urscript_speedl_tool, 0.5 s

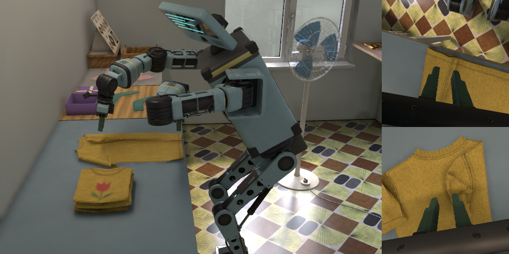R -405 760 1745, -21 98 -1, -7 0 100, 24. L -58 773 1784, -3 94 34, 4 34 -94, 22. Base. Camera 853, 0 40 92, 100 0 0

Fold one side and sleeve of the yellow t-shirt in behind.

speedl(in_tool([0.000, 0.004, 0.001, 0.00, 0.00, 0.00]), a=5) # right
rq_move(199) # right
speedl(in_tool([-0.003, 0.012, -0.013, -0.02, 0.00, 0.00]), a=5) # left
rq_move(197) # left
set_base([0.000, 0.000, 0.000])
